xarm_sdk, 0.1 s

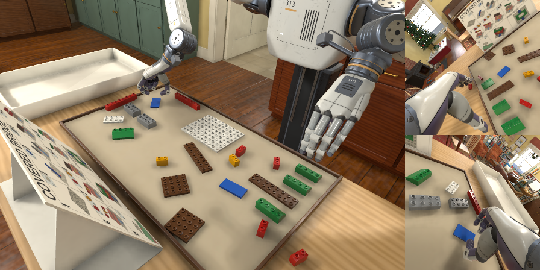R 522 -300 39, 0 0 -100, 73 -68 0, 21, tips 17 22 107, 17 72 107, 6 43 74, -10 40 66, -21 39 60. L 521 304 180, 0 0 -100, -100 0 0, 96, tips 15 12 123, 21 -106 124, 4 -106 125, -13 -107 122, -28 -104 102. Base. Camera 1029 460 519, -57 -57 -59, -72 69 3
right.set_servo_cartesian([522.3, -299.5, 39.3, 179.9, 0.1, 46.9])
right.set_gripper_position(189)
right.move_thumb(16.5, 21.6, 106.7)
right.move_index(16.7, 72.5, 107.4)
right.move_middle(6.2, 43.4, 74.5)
right.move_ring(-9.7, 40.2, 66.4)
right.move_little(-21.5, 39.0, 59.9)
left.set_servo_cartesian([520.6, 303.6, 180.0, 180.0, 0.0, -90.0])
left.set_gripper_position(850)
left.move_thumb(15.1, 12.0, 123.1)
left.move_index(21.1, -105.7, 124.2)
left.move_middle(4.0, -106.2, 125.3)
left.move_ring(-12.5, -106.9, 121.5)
left.move_little(-28.1, -104.4, 102.2)
base.move(0.0, 0.0, 0.0)

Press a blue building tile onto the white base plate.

right.set_servo_cartesian([523.2, -298.5, 18.3, 180.0, 0.1, 46.9])
right.set_gripper_position(190)
right.move_thumb(16.5, 21.5, 106.7)
right.move_index(16.1, 72.5, 107.4)
right.move_middle(6.2, 43.4, 74.6)
right.move_ring(-9.8, 40.2, 65.6)
right.move_little(-21.3, 39.0, 60.0)
left.set_servo_cartesian([520.9, 303.6, 179.8, 180.0, 0.0, -90.0])
